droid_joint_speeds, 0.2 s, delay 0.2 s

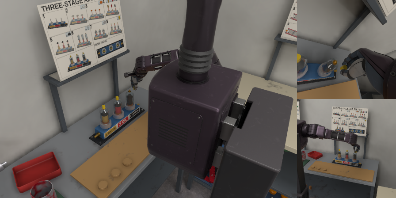R joints 53 69 -75 88 39 -57 78, 506 -441 194, -1 0 -100, 76 -66 -1, 9, tips 13 29 104, 20 51 105, 5 50 105, -8 34 50, -18 34 45. Torso joints 851. Base. Camera -91 410 852, 42 -70 -58, -85 -53 2

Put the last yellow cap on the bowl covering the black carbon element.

[-0.01, -0.08, 0.01, -0.09, -0.01, 0.05, -0.02, 1.00, 0.000, 0.000, 0.000, 0.000, 0.000, 0.000, 0.000, 0.000, 0.000, 0.000, 0.000, 0.000, 0.000, 0.000, 0.000, 0.000, 0.000, 0.000, 0.00]
